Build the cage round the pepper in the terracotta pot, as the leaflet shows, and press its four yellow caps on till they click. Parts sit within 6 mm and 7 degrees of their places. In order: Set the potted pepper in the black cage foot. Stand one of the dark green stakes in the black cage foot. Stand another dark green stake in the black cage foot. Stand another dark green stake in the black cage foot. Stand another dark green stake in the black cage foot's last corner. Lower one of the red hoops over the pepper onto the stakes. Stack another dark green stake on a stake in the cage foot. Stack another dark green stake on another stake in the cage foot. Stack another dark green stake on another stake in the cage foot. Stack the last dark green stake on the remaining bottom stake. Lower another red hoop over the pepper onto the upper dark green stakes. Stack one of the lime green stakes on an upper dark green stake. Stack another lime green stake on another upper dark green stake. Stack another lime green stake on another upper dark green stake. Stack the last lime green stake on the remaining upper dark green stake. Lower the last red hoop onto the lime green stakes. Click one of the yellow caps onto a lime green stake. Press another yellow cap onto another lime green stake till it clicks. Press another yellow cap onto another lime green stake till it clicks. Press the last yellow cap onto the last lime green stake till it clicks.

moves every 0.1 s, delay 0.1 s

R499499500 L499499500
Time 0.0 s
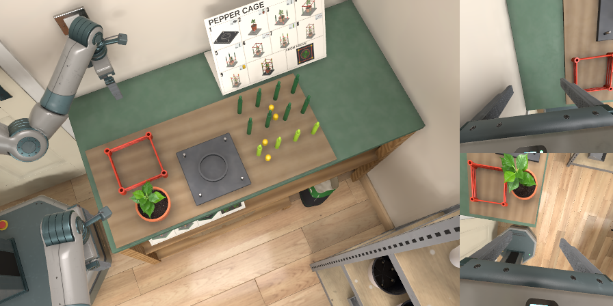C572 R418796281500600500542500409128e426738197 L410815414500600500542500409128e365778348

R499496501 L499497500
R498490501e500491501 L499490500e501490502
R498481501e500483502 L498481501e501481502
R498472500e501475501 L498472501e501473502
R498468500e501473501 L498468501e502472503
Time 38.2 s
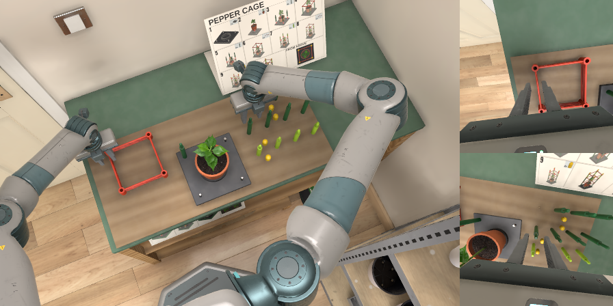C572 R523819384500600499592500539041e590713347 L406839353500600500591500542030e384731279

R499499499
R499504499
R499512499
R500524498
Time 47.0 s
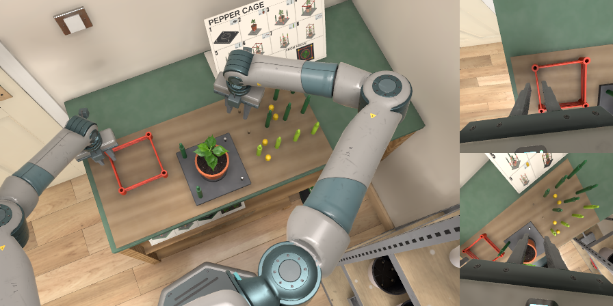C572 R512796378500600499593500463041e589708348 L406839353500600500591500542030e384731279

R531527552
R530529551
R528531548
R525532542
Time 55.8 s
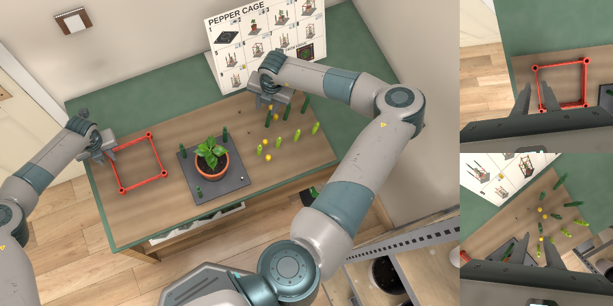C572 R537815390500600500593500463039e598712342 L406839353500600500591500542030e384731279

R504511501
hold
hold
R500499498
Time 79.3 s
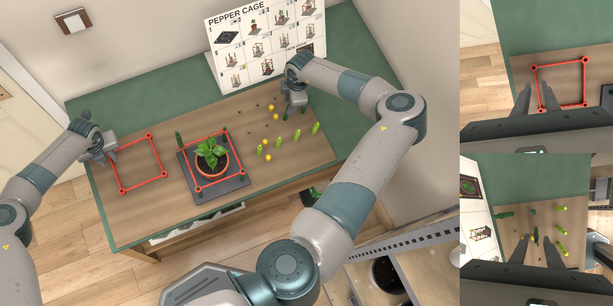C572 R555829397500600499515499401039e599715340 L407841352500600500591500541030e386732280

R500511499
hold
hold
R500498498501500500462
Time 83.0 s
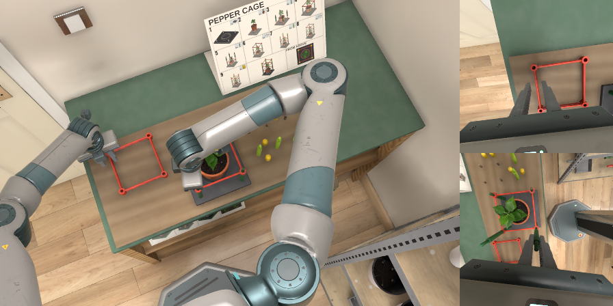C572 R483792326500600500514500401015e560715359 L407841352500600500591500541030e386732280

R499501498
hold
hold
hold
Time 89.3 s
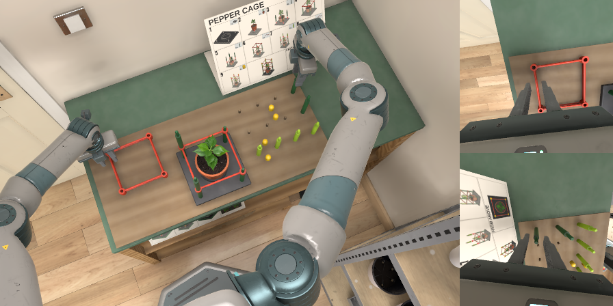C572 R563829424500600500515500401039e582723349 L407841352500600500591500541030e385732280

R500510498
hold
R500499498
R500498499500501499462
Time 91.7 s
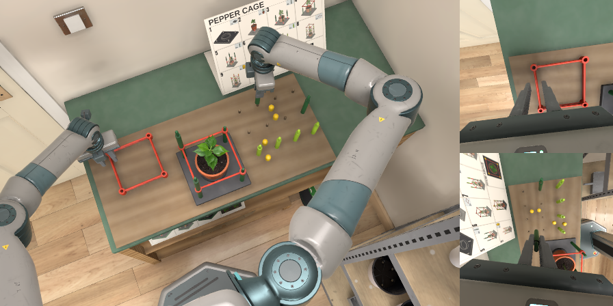C572 R526796394500600501514501401015e594707345 L407841352500600500591500541030e385732280

R452477460e478494514
R453481462
R462494469
R474507477
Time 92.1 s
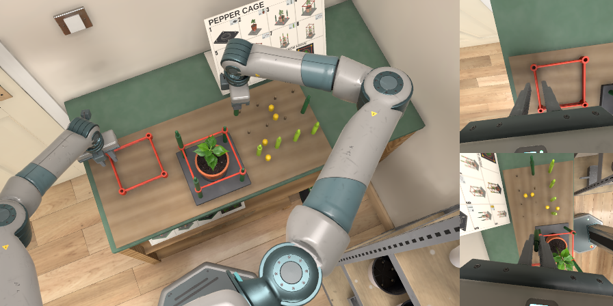C572 R509788380500600501514501401015e587705349 L407841352500600500591500541030e385733280

R487513487
R495512494
R499507498
R500504499
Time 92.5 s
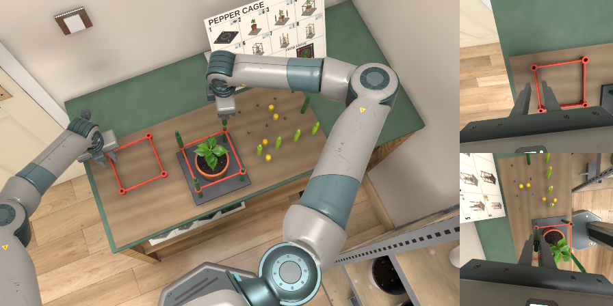C572 R502791375500600500514500401015e583707352 L407841352500600500591500541030e385732280

R499501498
R499500498
hold
hold
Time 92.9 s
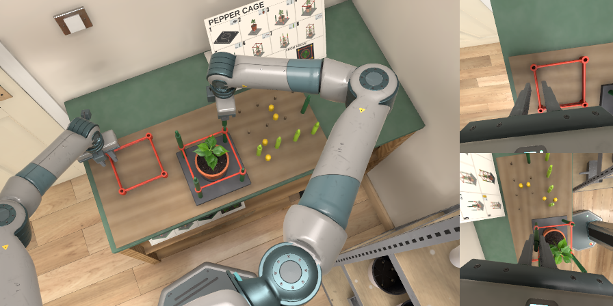C572 R502793375500600500514500401015e583707352 L407841352500600500591500541030e385732280

hold
R500505498
R500510498
R500515498
R499516499
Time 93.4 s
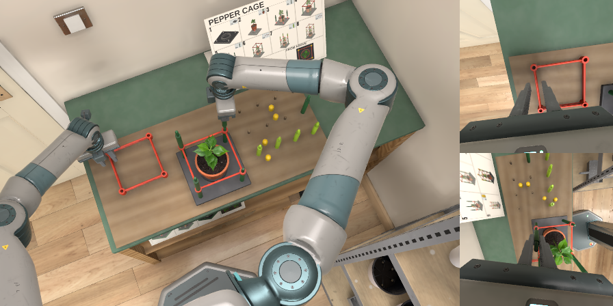C572 R502795375500600500514500401015e582708352 L407841352500600500591500541030e385732280

R499515499
R499512498
hold
hold
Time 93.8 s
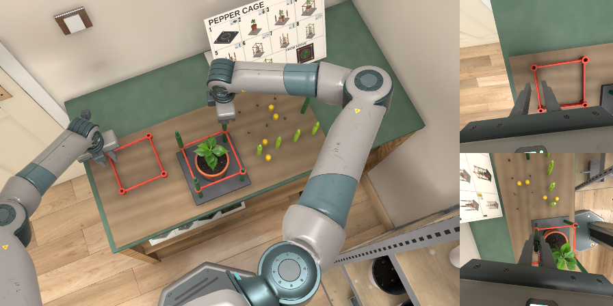C572 R502800375500600500514500401015e581711352 L407841352500600500591500541030e385733280

hold
R500503499
R500506499
R500509499
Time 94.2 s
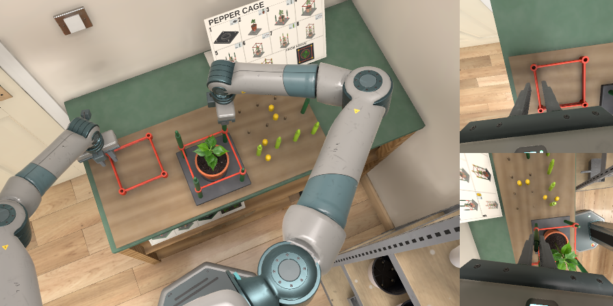C572 R502802375500600500514500401015e581711352 L407841352500600500591500541030e385732280

R500509498500500500524
R500506498
hold
hold
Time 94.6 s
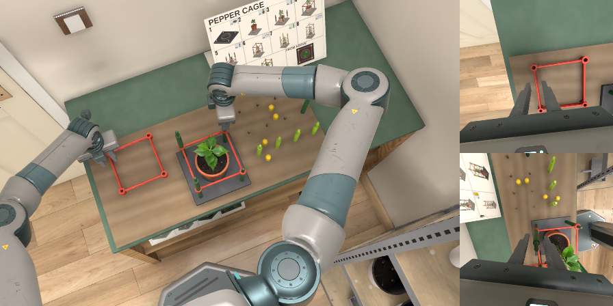C572 R502805375500600500514500401039e581713352 L407841352500600500591500541030e385732280

R500497498
R500491498
R500483499
R505474499
R513469498
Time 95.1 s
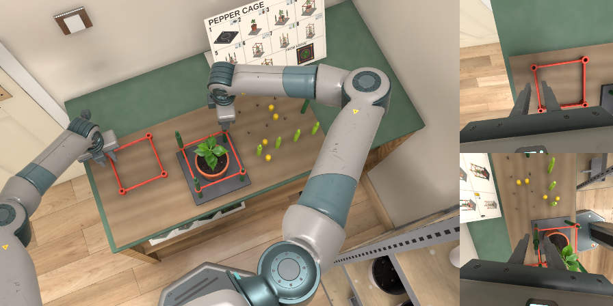C572 R502803375500600500514500401039e581712352 L407841352500600500591500541030e385732280

R530475500e526487487
R547487502e536487480
R558499506
R561506509
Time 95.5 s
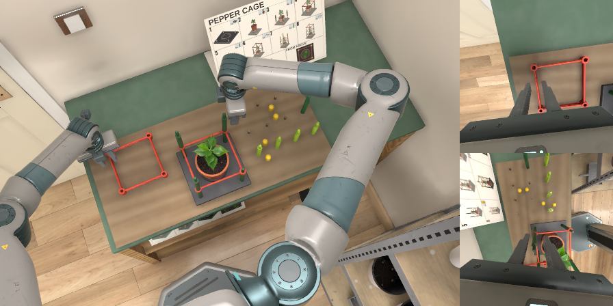C572 R511794375500600500514500401039e590707348 L407841352500600500591500541030e386732280

R560510513
R558513516
R556514519
R555515521
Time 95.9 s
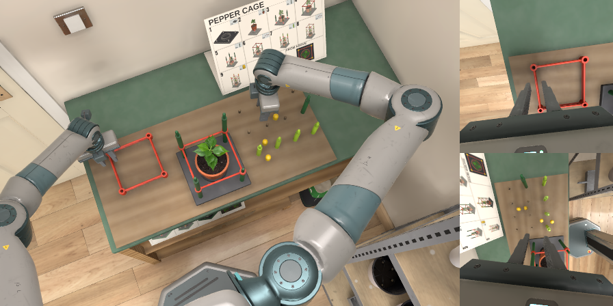C572 R533798380500600500514500401039e604706338 L407841352500600500591500541030e386733280

R554516524501500499500
R552518527
R550520530
R547521531
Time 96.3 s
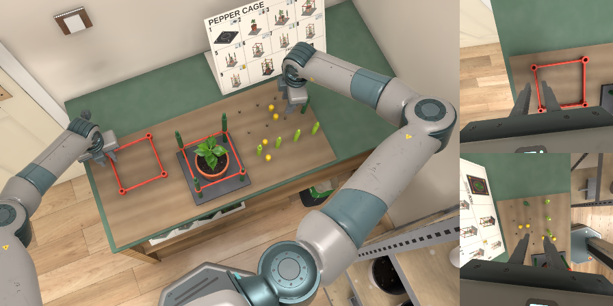C572 R553804390500600500514500401039e609706333 L407841352500600500591500541030e385733280

R542524532
R535526530e485508513
R523526521
R511521510
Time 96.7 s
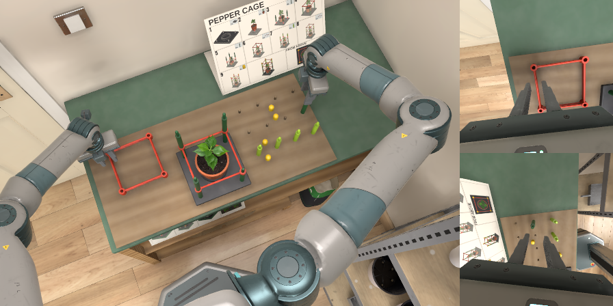C572 R568813401500600499514499401039e607709335 L407841352500600500591500541030e386732280

R502512502
R500504499
hold
hold
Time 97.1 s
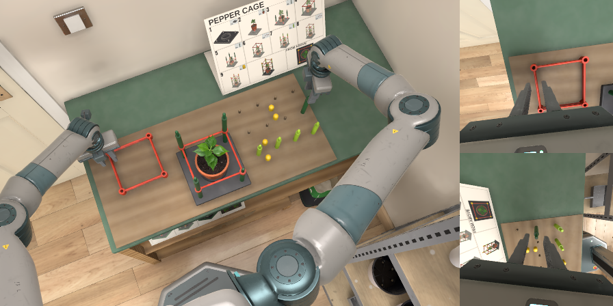C572 R571819405500600500514500401039e605711337 L407841352500600500591500541030e386732280

hold
R499508498
R499518498
R499531498
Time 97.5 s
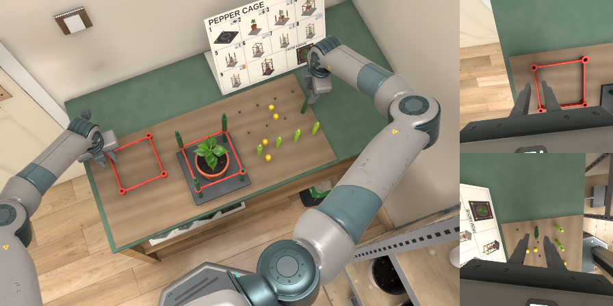C572 R571820405500600500514500401039e605711337 L407841352500600500591500541030e386732280

R500536499
R500533498
R500523498
R500511498
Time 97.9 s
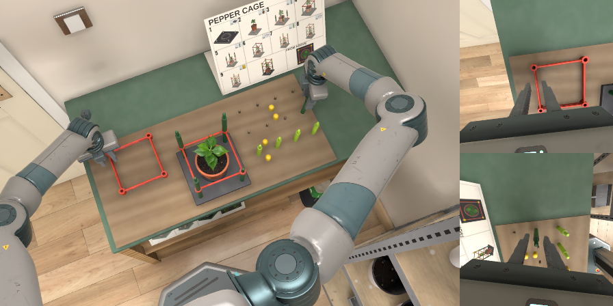C572 R571832404500600500514500401039e600716339 L407841352500600500591500541030e386732280

hold
hold
R500498498500500500462
hold
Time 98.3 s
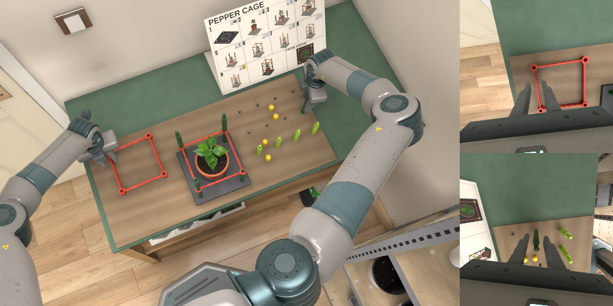C572 R571835404500600500514500401039e599718340 L407841352500600500591500541030e385732280

hold
hold
R499497499
R499490499
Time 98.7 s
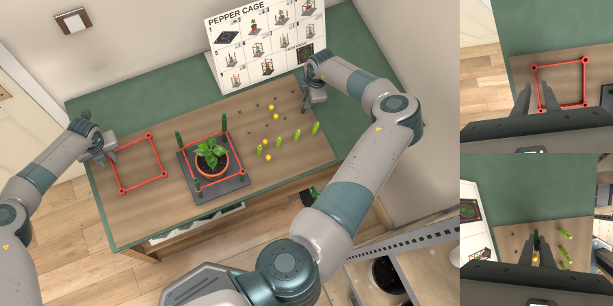C572 R571835404500600500514500401015e599718340 L407841352500600500591500541030e386732280

R499481498
R497469496
R493461491
R484458480
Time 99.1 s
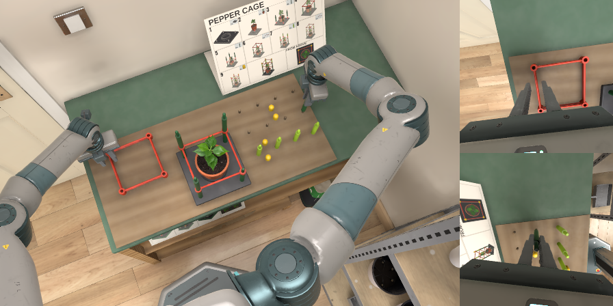C572 R571828404500600500514500401015e601715339 L407841352500600500591500541030e386732280

R474458468
R466461459
R462464455
R460466453
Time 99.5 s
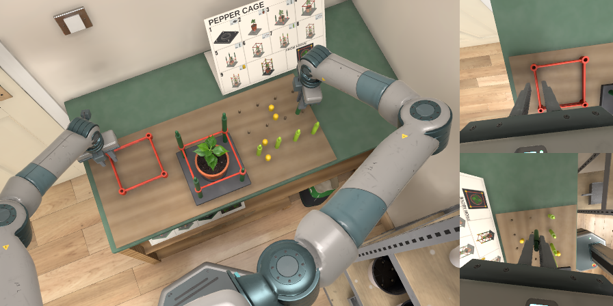C572 R563815395501600501514501401015e609709333 L407841352500600500591500541030e386732280

R460468453
R460469452
R460470452
R459471451
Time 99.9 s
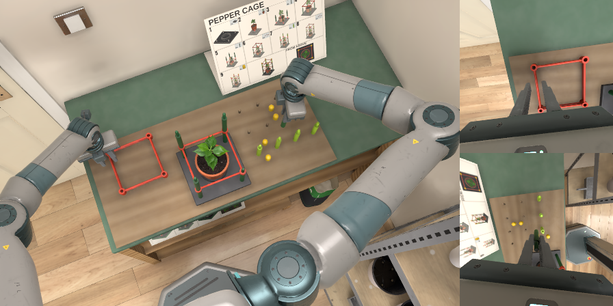C572 R548803377501600501514501401015e613706330 L407841352500600500591500541030e386733280

R459472451e494496508
R458474450e489497512
R458475450e486499515
R457477450e480501520
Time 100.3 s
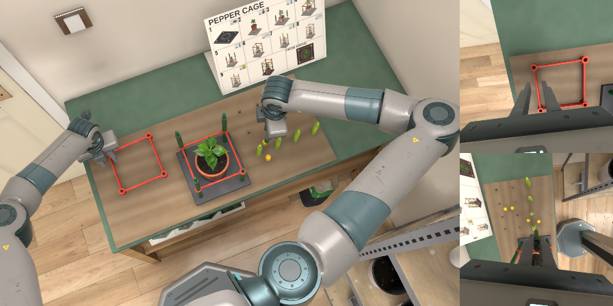C572 R533793359500600501514501401015e612704331 L407841352500600500591500541030e386732280

R458481451e476503523
R464493458e473504524
R473505468
R485512481
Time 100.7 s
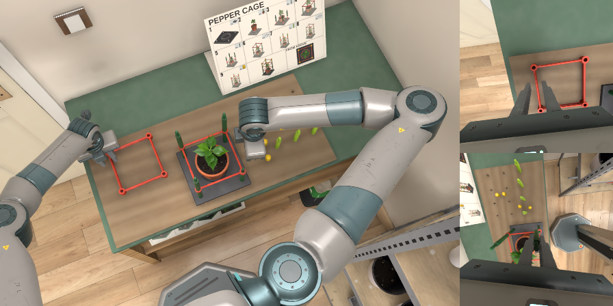C572 R520788343501600501514501401015e604705338 L407841352500600500591500541030e386733280

R494512491
R499509496
hold
R499501498
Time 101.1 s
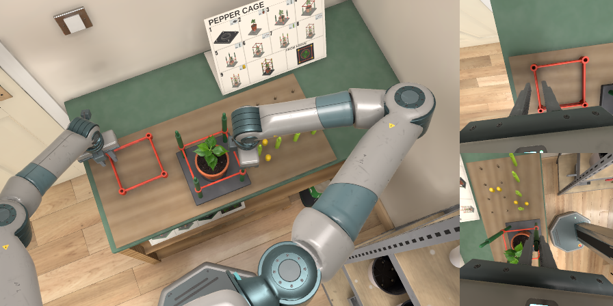C572 R517792340501600500514500401015e600707341 L407841352500600500591500541030e386733280

R499500499
R499500499
hold
hold
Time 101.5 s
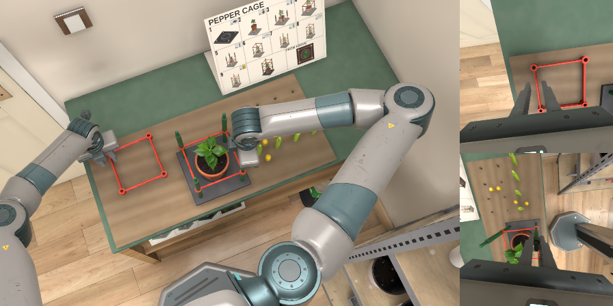C572 R517793340500600500514500401015e600707341 L407841352500600500591500541030e386733280

R500505498
R499511498
R498516498
R498516499
R499514499
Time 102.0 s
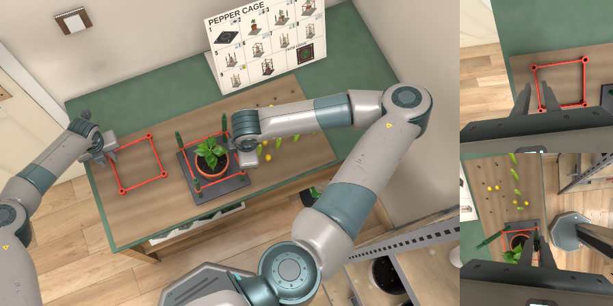C572 R517796340500600500514500401015e599709341 L407841352500600500591500541030e386733280

R499511498
R500507498
hold
hold
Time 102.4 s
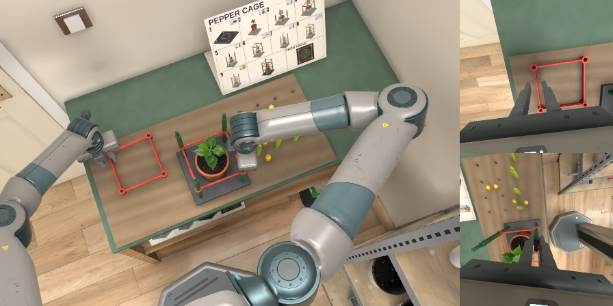C572 R517799340501600500514500401015e598710342 L407841352500600500591500541030e386733280

hold
R501501499
R501495498
R500487498
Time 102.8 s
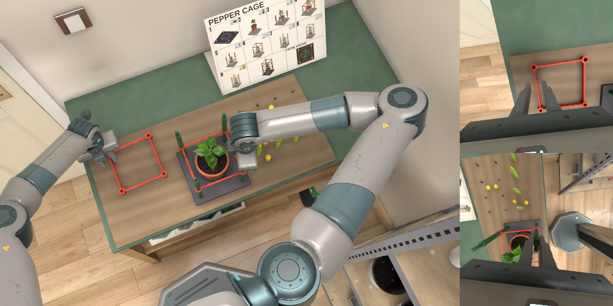C572 R517799340501600500514500401015e598710342 L407841352500600500591500541030e386733280

R499480498
R499478498
R500482498
hold
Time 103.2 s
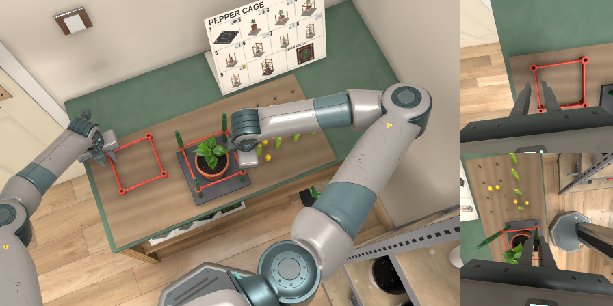C572 R517794340500600500514500401015e599708341 L407841352500600500591500541030e386733280

R500497499
R500501499
R500502499
R499501498
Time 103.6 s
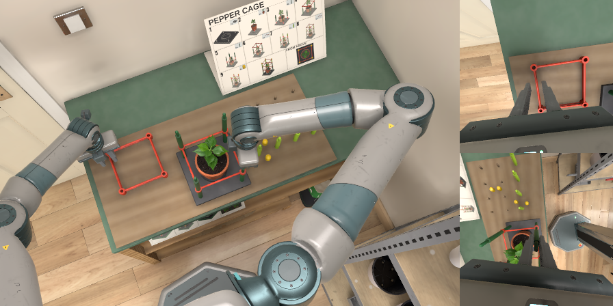C572 R517792340500600500514500401015e600708341 L407841352500600500591500541030e386733280

R499500498
hold
hold
R501505499
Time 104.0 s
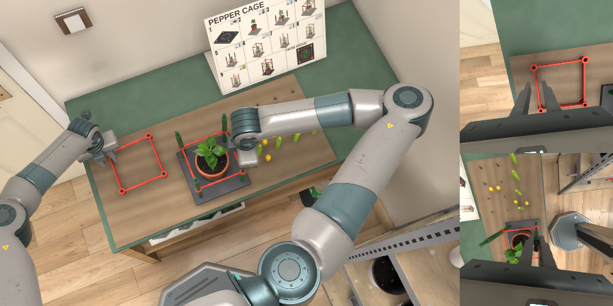C572 R517793340500600500514500401015e600708341 L407841352500600500591500541030e386733280

R501511498
R501516498
R501516498
R501514498
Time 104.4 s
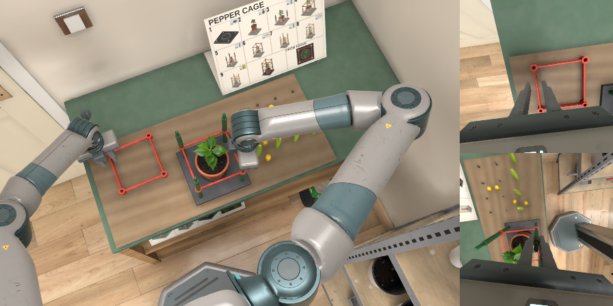C572 R517797340500600500514500401015e599709341 L407841352500600500591500541030e386733280

R500511498
R499506498
hold
hold
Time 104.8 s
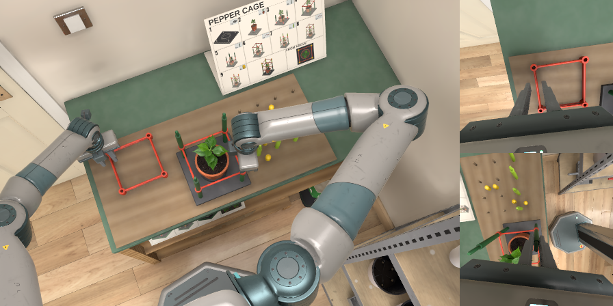C572 R517801340500600500514500401015e599711341 L407841352500600500591500541030e386733280

R500499498
Re500498501
hold
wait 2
L500505498
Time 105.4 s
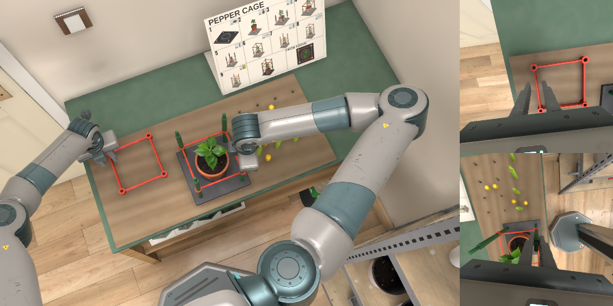C572 R517801340500600500514500401015e599711341 L407841352500600500591500541030e386732280

L499511498
L499518498
R500500499 L498521498
R500503499 L499520498
